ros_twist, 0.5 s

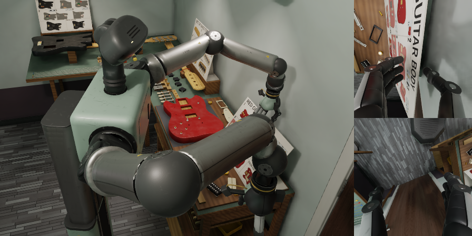R 466 -259 415, 0 -1 -100, 0 100 -1, 126, tips 0 -75 145, 23 74 147, 0 74 147, -23 74 147. L 643 421 266, 1 0 -100, 94 33 1, 42, tips 0 32 145, 23 -29 147, 0 -29 147, -23 -29 147. Base. Camera 282 -774 1122, -4 81 -59, 100 7 2

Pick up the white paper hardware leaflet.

right_twist: {linear: {x: 0.000, y: 0.000, z: 0.000}, angular: {x: 0.00, y: 0.00, z: 0.00}}
right_gripper: {position: 0.126}
right_thumb: {thumb_x: 0.000, thumb_y: 0.000, thumb_z: 0.000}
right_index: {index_x: 0.000, index_y: 0.000, index_z: 0.000}
right_middle: {middle_x: 0.000, middle_y: 0.000, middle_z: 0.000}
right_ring: {ring_x: 0.000, ring_y: 0.000, ring_z: 0.000}
left_twist: {linear: {x: 0.000, y: 0.000, z: 0.000}, angular: {x: 0.00, y: 0.00, z: 0.00}}
left_gripper: {position: 0.025}
left_thumb: {thumb_x: 0.000, thumb_y: -0.015, thumb_z: 0.000}
left_index: {index_x: 0.000, index_y: 0.017, index_z: 0.000}
left_middle: {middle_x: 0.000, middle_y: 0.017, middle_z: 0.000}
left_ring: {ring_x: 0.000, ring_y: 0.017, ring_z: 0.000}
cmd_vel: {linear: {x: 0.000, y: 0.000}, angular: {z: 0.000}}
